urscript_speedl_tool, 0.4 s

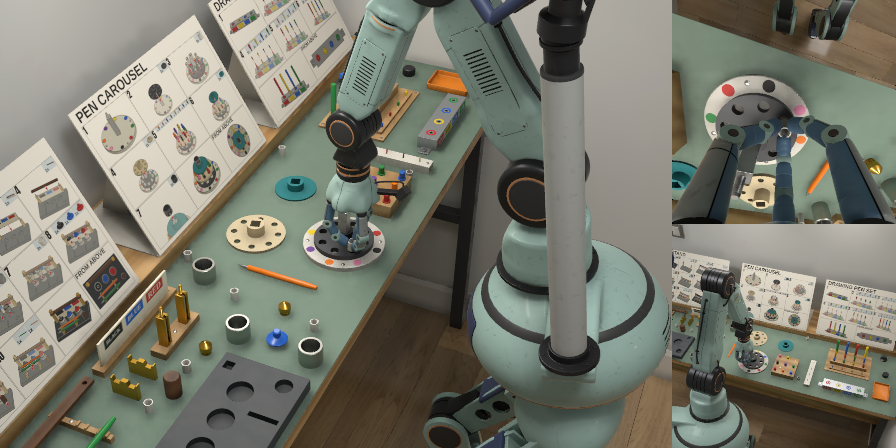R 30 1142 1425, 0 100 0, -61 0 -80, 9, tips 0 -12 146, 11 6 146, -12 7 146. Base. Camera 1187, 0 61 79, 100 0 0

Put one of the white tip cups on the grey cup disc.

speedl(in_tool([0.000, -0.002, 0.014, 0.00, 0.00, 0.00]), a=5)
rq_move(255)
set_thumb([0.000, 0.000, 0.000])
set_index([0.000, 0.000, 0.000])
set_middle([0.000, 0.000, 0.000])
set_base([0.000, 0.000, 0.000])
